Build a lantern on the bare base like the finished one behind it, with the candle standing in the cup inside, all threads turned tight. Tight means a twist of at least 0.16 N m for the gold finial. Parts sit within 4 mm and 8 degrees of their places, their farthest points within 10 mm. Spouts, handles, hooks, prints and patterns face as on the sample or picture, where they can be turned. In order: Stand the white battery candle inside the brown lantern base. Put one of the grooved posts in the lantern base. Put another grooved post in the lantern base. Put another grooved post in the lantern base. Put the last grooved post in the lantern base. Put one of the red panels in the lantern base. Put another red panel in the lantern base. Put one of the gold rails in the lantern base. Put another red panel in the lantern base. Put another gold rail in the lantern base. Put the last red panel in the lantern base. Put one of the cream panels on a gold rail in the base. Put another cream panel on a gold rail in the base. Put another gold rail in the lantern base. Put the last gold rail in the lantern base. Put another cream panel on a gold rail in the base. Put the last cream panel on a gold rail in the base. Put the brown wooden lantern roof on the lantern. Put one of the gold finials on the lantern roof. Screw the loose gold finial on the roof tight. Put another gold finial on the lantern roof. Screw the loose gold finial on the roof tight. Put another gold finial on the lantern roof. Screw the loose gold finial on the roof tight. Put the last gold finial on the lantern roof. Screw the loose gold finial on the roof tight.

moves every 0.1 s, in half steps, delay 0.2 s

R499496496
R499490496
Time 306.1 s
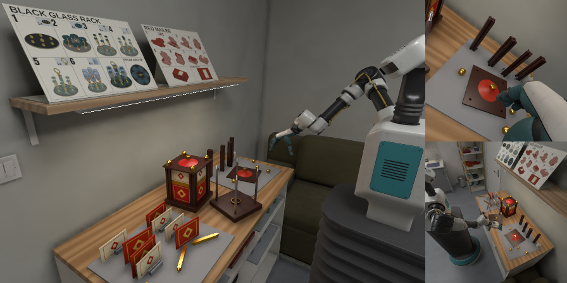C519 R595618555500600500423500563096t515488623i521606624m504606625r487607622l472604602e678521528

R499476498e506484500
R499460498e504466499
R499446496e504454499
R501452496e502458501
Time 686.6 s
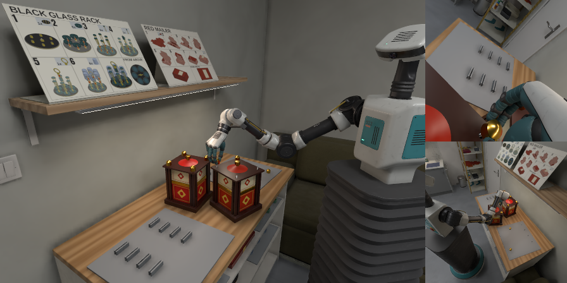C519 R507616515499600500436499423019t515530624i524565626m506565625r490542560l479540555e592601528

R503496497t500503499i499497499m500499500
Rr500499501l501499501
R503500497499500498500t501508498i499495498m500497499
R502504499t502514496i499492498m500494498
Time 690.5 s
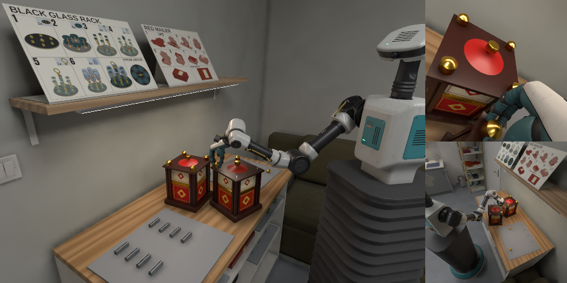C519 R507620515500600499446501584017t515531624i524564625m506563625r490543556l478542551e593605494

R502500499502598499500
R504500501502580499500t501507498i499496499m500498499
R504500501502556499500t501500500i500499500m500499500
Rt500498500i500502500m500502500
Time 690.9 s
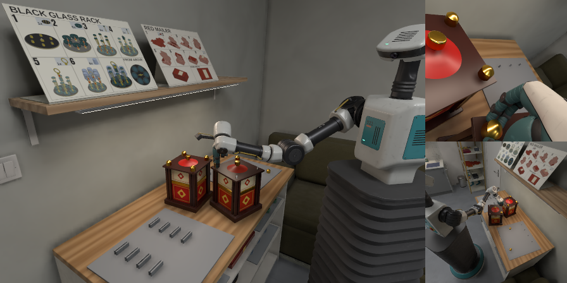C519 R507620515500600500509500600018t515530624i524563625m506563625r490543556l478542551e583590491

R506500498500498500500t501496500i500505500m500505500
R503498497500466500500t501497500
R503496497500436500500
R503494497500412500500t500499500r500498503l501498502
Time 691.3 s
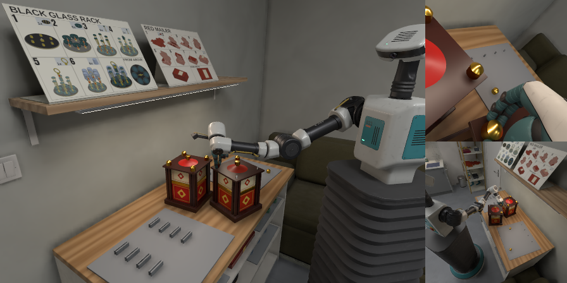C519 R507621515500600500511500599026t515526624i524567625m506567625r490543556l478542551e583590491

R504496499500396500500r500497504l500499503
R504496499500388500500m500501501r500498507l501498505
R502496499501386502500l500499504
R501496498501386502500r500500504
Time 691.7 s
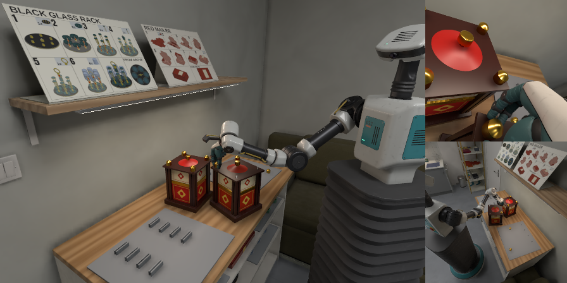C519 R507621515501600499447501585028t516525624i524568626m506568625r490540560l478540554e593605494

R502496499500384500500l500500502
R502496499500384500500r500500502
R501494498498384501500r500500502l501500502
R503494497498384501500
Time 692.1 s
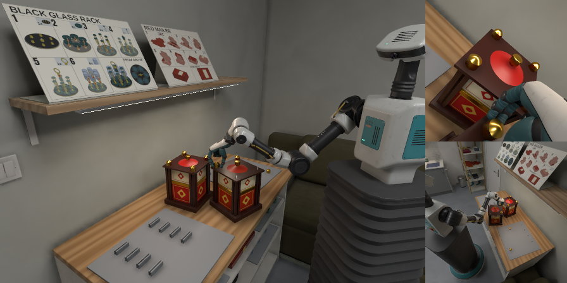C519 R507621515501600500402501522028t516525624i524568626m506569626r490540565l478540558e599613507

R503496497498384501500
R504496499500382500500
R502496499498382499500
R502494499498388499500t499505500i500494500m500494500
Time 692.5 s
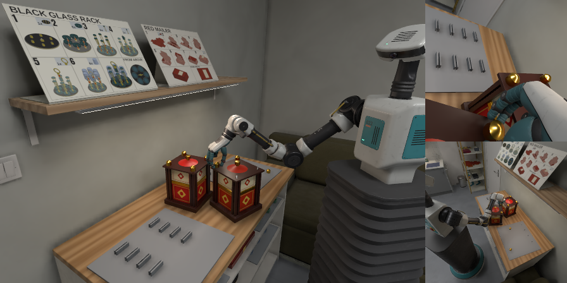C519 R507621515500600501416501446028t516525624i524568626m506569626r490540566l479540559e597608524

R502494499498400499500
R503494497498418501500i499494500m500494500
R505494497498442501500t500501500i499499500m500499500
Rt500506498i499497499m500497498r500500499
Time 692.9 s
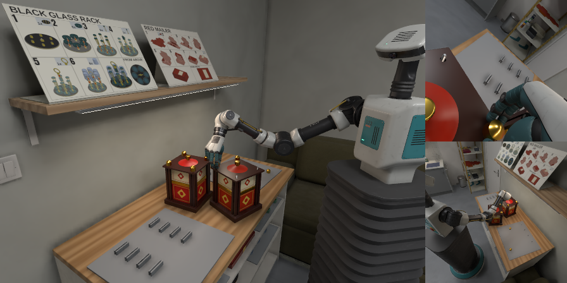C519 R507621515500600500470500405020t515528625i524563626m506564626r490540566l479540559e586593525

R504494499500504500500t500512496i499495498m500496497r500500497l500500498
R502496499502536499500t500515495i499494498m500494497
R502496499502564499500t500514496r500500497l501500497
R501496498500588500500m500493498r500500497
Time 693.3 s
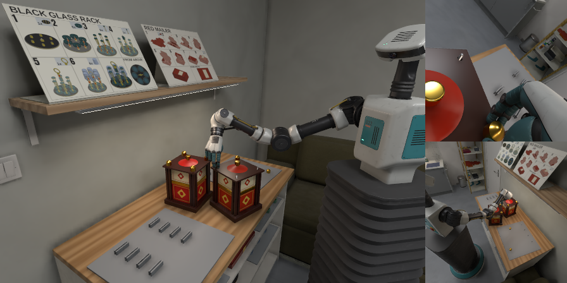C519 R507621515501600500472500404018t515530624i523562625m506563625r490540564l479540557e586593525

R501496498501604502500r500500497l501501498
R501496498501614502500r500500497l500500498
R501496498500616500500r500500497l500500498
R502496499500616500500
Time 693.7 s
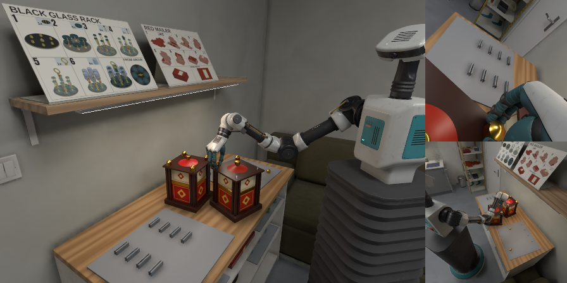C519 R507621515500600500419500442017t515530624i523562625m506564625r490540560l479540555e596607525

R502496499502616499500r500501497l500501498
R504496499502618499500
R504496501502616499500
R504496501502616499500r499501499l500501499
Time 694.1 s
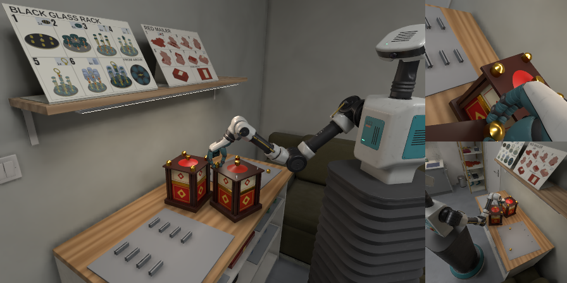C519 R507621514500600499401500517017t515530624i523562625m507564625r490541557l479541552e599613508

R504496501501616498500
R506496500501616498500
R506496500501618498500i499493498m499492497r500502499
R506496500501614498500
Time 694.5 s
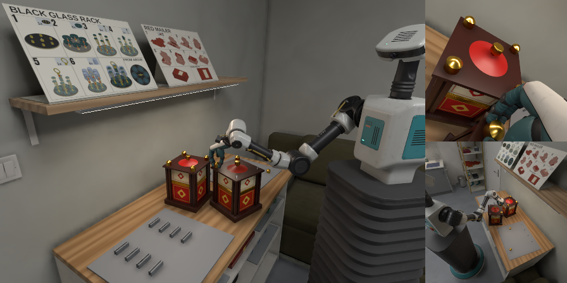C519 R506621515499600498442501582017t515530624i523562625m507564626r490542556l478542551e594607494

R508494500501604498500
R508494500501582498500t500506499i500497499m500496499r500499500
R508494500501558498500t499500500i499500500m501500500
R508494500499534498500t500498500i500502500m500502500
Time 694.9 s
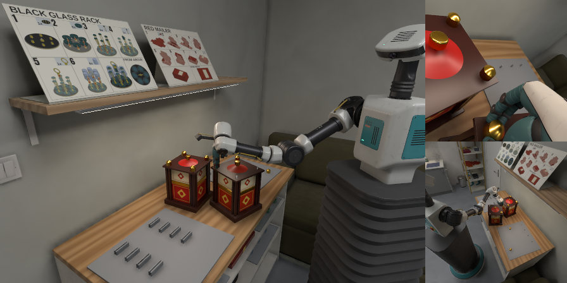C519 R506621515499600500513500599018t516530624i524562625m506564626r490542556l478542551e584591491

R508496500499516498500t500496500i500504500m500504500
R506496498i500503500m500504500
Rm500503500
Ri500502500r500500502l500499501
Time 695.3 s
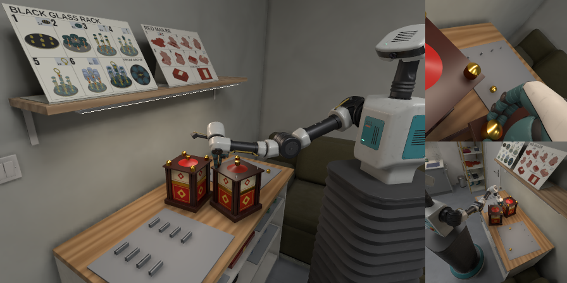C519 R507620515499600501524500597025t515526624i524566625m506568626r490542556l478542551e581586490

Ri500502500r500500503l500500503
Rr500499503l500499503
Rr500499506
R502496499r500499505l501497504
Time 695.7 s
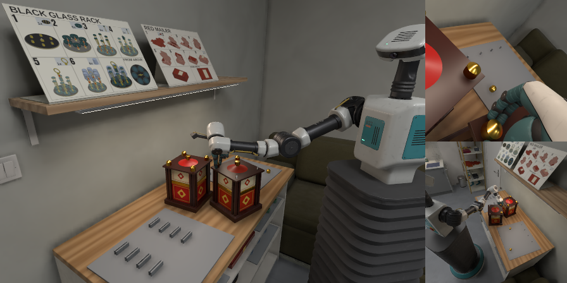C519 R507620515500600500523500597028t515526624i524568625m506569626r490542559l478541554e581585491

Rt500499500r500499504
Rr500500502l501499503
Rr500500502
Rl500500501
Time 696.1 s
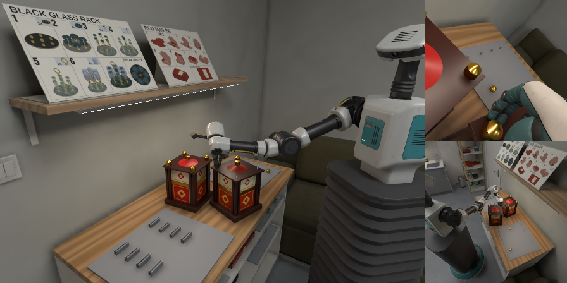C519 R507620515500600500523500597029t515525624i524568625m506569626r490540565l479539558e581585491

R504496499500498500500l500500501
R504496499500488500500l500500501
R504498499500474500500
R503498497500448500500
R503496497500424500500
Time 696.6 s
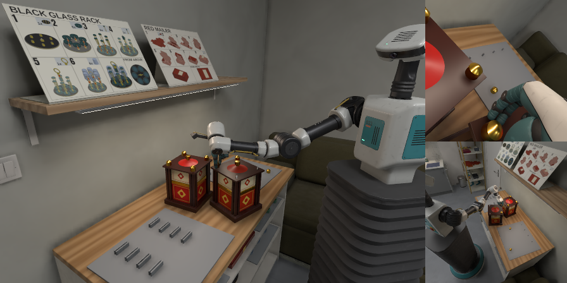C519 R507620515500600500515500599029t515525624i524568625m506569626r490540566l479539559e582588491

R503496497500402500500
R504496499500390500500
R504496499500386500500
R502496499500386500500
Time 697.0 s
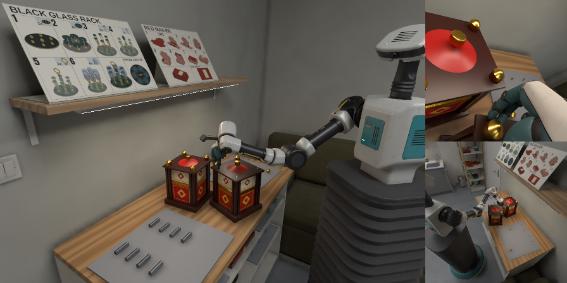C519 R507621515500600499455501589029t515525624i524568625m506569626r490540566l479539559e592604493

R502496499501384502500
R501496498501384502500
R503496497500384500500
R503496497500382500500
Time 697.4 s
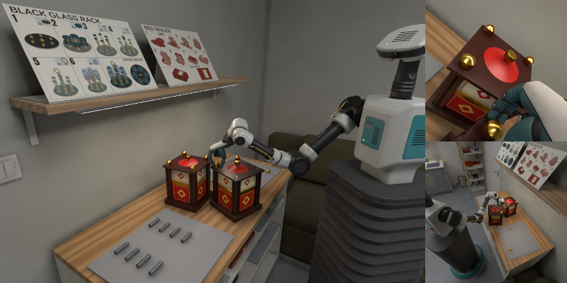C519 R507621515500600500405500532029t515525624i524568625m506569626r490540566l479539559e599612505

R504496499498382499500
R502496499498384499500
R502496499498384499500
R501494498498386499500t500504500i500495500m500494500
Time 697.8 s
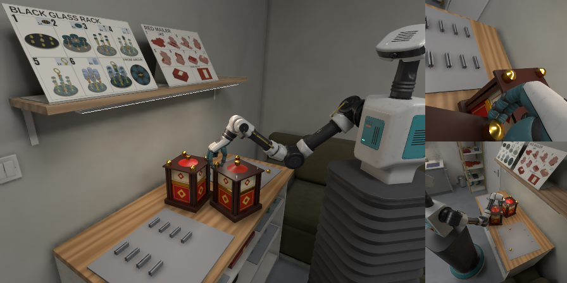C519 R507621515500600501411501454029t515525624i524568625m506569626r490540566l479539559e597609522

R504494499498394499500
R504494499498406501500t500504500i500495500m500494500
R504494499498430501500t500504500i500495500m500498499
R505494497498456501500t500499500i500499500
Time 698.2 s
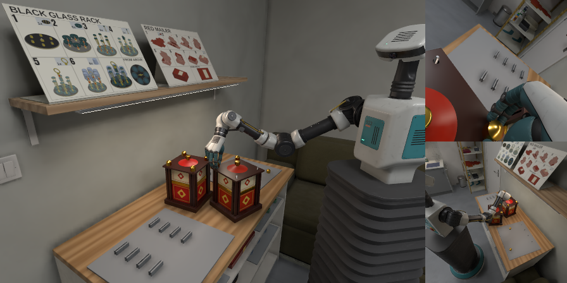C519 R507621515500600500464501407021t515528624i524564626m506564626r490540566l479539559e587595526

R506496498500490500500t500505499i500498499m500496499
R504496499500518500500t500510497i499497498m500495498r500500497l501501498
R502496499502552499500t499507498i499498499m500497499
R502496499502578499500t500507499i500497500m500496499r500500497l501500497
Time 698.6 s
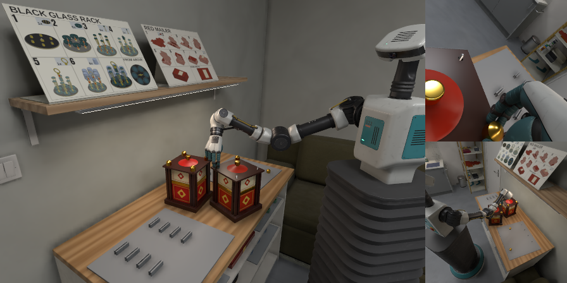C519 R507621515500600500477500403018t516529624i524562625m506563626r490540565l479539559e585591525

R502496499500598500500t500508498i500496499m500494498r500500497l500500498
R502496499501608502500t500509498l500500498
R501498498501614502500t500510497i499495498m499492497r500500497l500500498
R503496497500616500500t500512497i499494499l501501498
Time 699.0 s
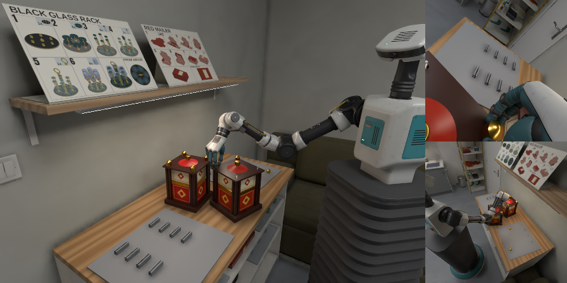C519 R507621515501600500425500434018t515530624i524562625m507564626r490540561l479539555e595605526

R502496499500616500500t501513496i499494498m499491497r500501497l500501498
R502496499502616499500l500501498
R504496499502616499500t501511497i499495498m500492497r500501498
R504496499502616499500t500509498i499496499m500493498r500501498l500501498
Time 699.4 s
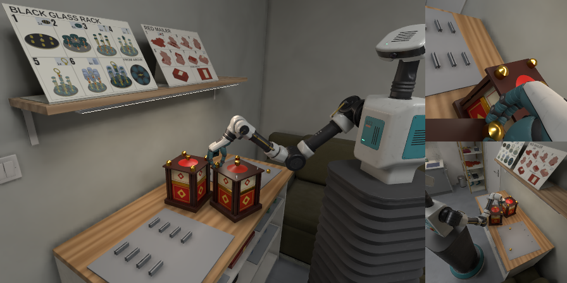C519 R507621515500600499400500507017t515530624i524561625m506563626r490541558l479540553e599613511

R504496501501616498500t501511497m500492497
R504496499501616498500t501512497i498494499r499501499l500501499
R504496499501616498500t501513496i498494498r499501499
R506496498502616499500
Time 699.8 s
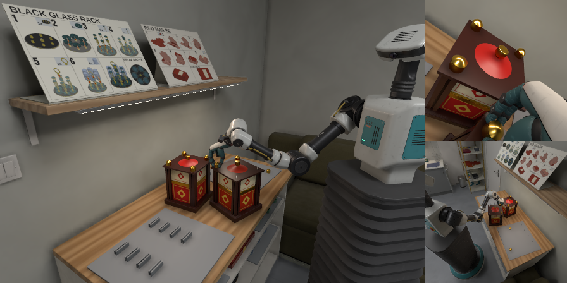C519 R507621515500600499435501576017t516530624i524561625m507563626r490542556l478541551e595608496

R506496498501606498500t500513496m499491497
R506496498501594498500t500510498i499495499m499493498
R506496498501570498500t500503499i500498499m500498499
R506496498500544500500t500499500i500501500m501501500
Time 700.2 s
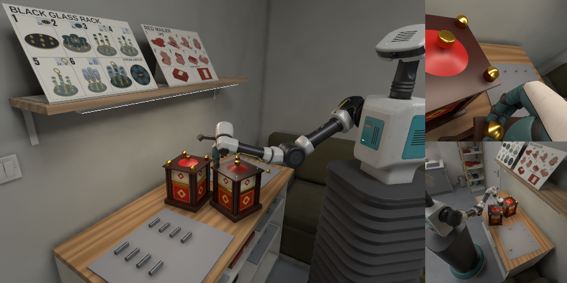C519 R506620515499600500508500600017t516530624i523562625m506563626r490542556l478542551e585592491

R506496498500512500500t500497500i500503500m501503500
R506496498498482499500t500495500i500505500m500505500
R504498499498450499500
R502496499500424500500t500499500
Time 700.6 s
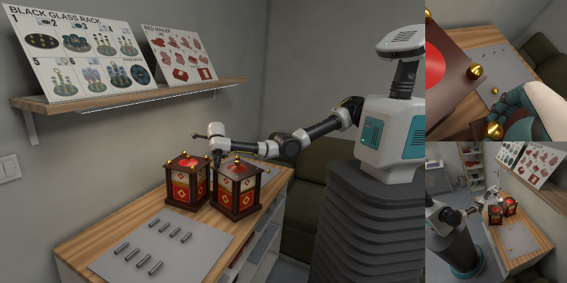C519 R507620515500600500515500599024t516527624i524565625m507567626r490542556l478542551e582588491

R502498499500404500500i500502500r500499504l500499503
R504496499500390500500t499500500m500500499r500499503
R504496499500386500500r500498507l501498506
R504496499501384502500l500499503
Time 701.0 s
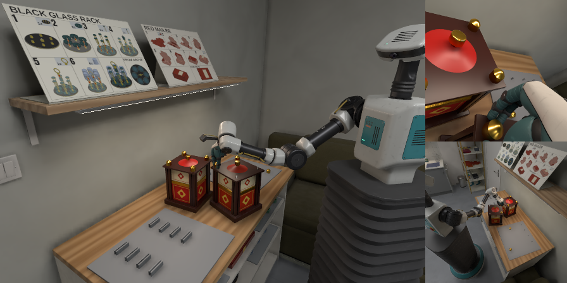C519 R507621515500600499456501590028t516525624i524568625m507569626r490541559l478541553e592604493

R502496499501384502500r500500504l500500503
R501496498500384500500r500500502l500500502
R501496498500384500500r500500502
R503496497500382500500r500500502
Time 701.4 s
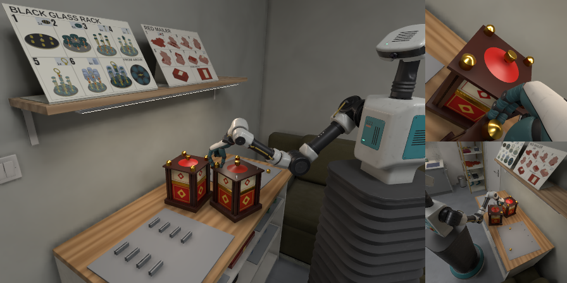C519 R507621515500600500405500532029t515525624i524569625m507569625r490541564l478540557e599612505

R503496497498384501500l501500501
R504496499498384499500
R502496499498384499500
R502494499498386499500t500505500i500495500m500495500l500499501
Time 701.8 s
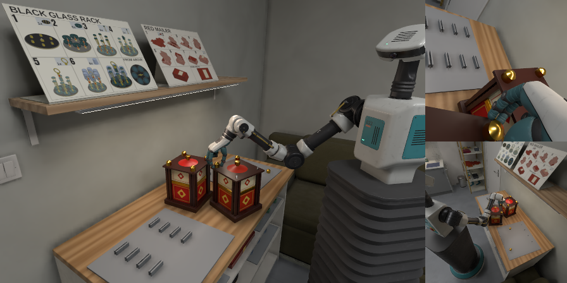C519 R507621515500600501411501454029t515525624i524569625m507569625r490540566l479540559e597609522

R502494499498394501500
R504494499498406501500i500495500m500495500
R503494497498430501500i500495500m500495500
R505494497498454501500t500503499i500498499m500499499
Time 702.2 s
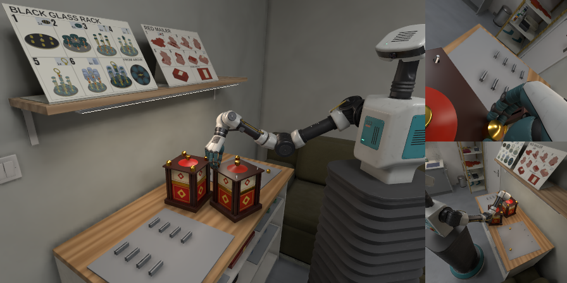C519 R507621515500600501464500407021t515529624i524565625m507565625r490540566l478539560e587595526

R506494498500478500500t500509498i499498499m499497499r500500498l501501498
Rt500511497m499497498r500500497
Rl501501497
Rt499510497i500497499m500495498r500500497
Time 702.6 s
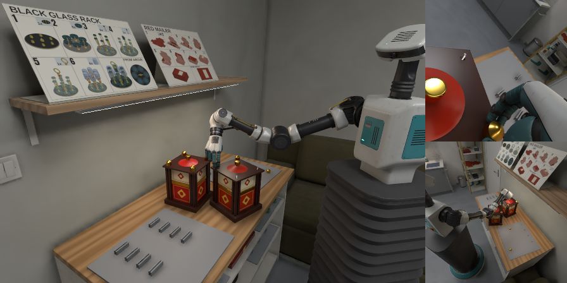C519 R507621515500600500484500401018t516530624i523563625m506564625r490540564l479540558e583589524

Rt499509498i500496499r500500497l501500498
Rr500500497l500500498
Rr500500497l500500498
hold
R501494498r500501497l500501498
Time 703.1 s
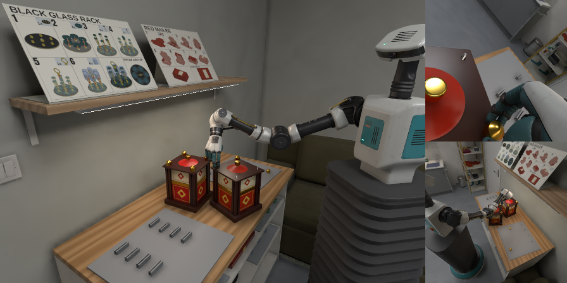C519 R507621515500600500484500401018t516530624i524562625m506564625r490540561l479540555e583589524

hold
hold
R503494497500512500500t499512496m500494498r500501498l500501498
R503494497500526500500t499513496i499496499
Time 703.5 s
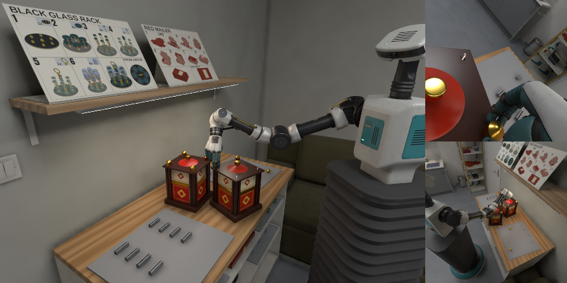C519 R507621515500600500484500401018t516530624i524562625m506564625r490541558l478541553e583589524

R503494497500552500500t499514496m500493498r500501499
R501494498500576500500r499501499
R501494498501598502500t500512496m500493497
R501494498502610501500t500509498i500498500m499495498
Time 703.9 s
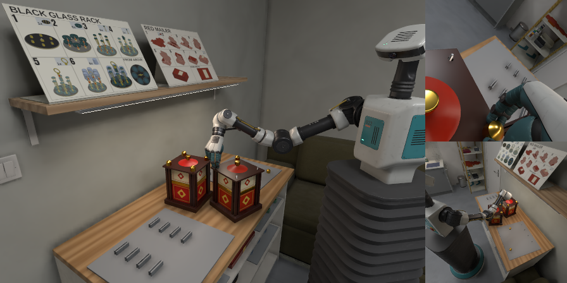C519 R507621515501600500454500411017t515530624i523562625m507564625r490542556l478542551e589598526

R501494498500614500500t500510497r500501500
R501494498500616500500t500511497i499496499m499493497
R501496498500616500500t500513496
R502494499502616499500t500514496m500492497
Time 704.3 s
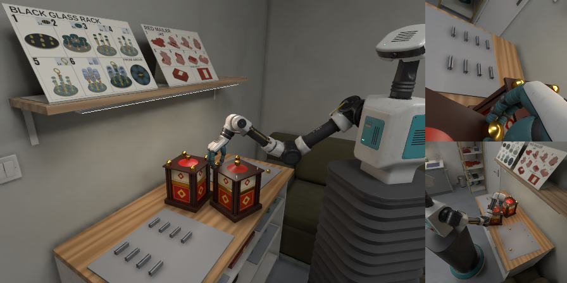C519 R507620515500600499405500468018t515530624i524562625m506564625r490543556l478542551e598610520

R504494499502616499500t501515496i499495499
R504494499502616499500m500491497
R504494499502616499500
R504496501501618498500
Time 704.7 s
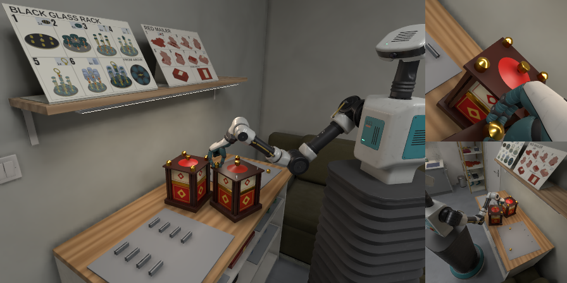C519 R507620515500600498411500545017t515531624i523562626m506564626r490543556l478542551e598612502

R504496501501618498500t500511497m499492497
R504494499501616498500t500510497i500496498
R506494498501606498500t500511497i500495498
R508494498501594498500t500509498i499496499m500493498
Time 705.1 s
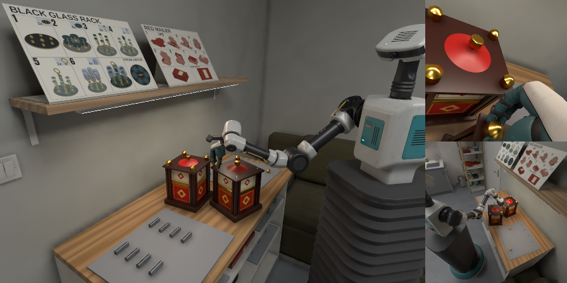C519 R506620515499600499470501595017t515531624i524562625m506564626r490543556l478542551e590601492

R508494500502570499500t500503499i499499500m500498499
R508494498500544500500t500499500i499501500m500501500
R508494498499512498500t500497500i500503500m500503500
R506496498499482498500t500495500i500505500m500505500
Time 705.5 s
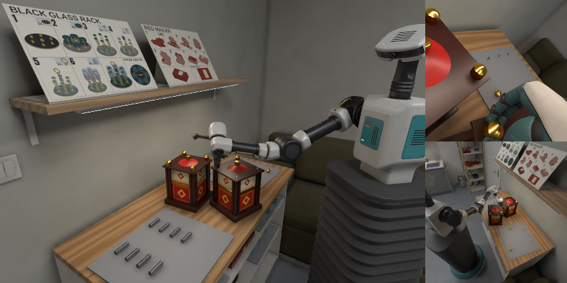C519 R506620515499600501519500598019t515529625i524563626m506565626r490543556l478542551e582587490

R504498499499448498500t500495500i500505500r500498504l501498504
R502500499498422501500t500497500m500502500r500499503l500499503
R502498499498402501500i500501500r500498506l501498505
R502498499500392500500l500500503
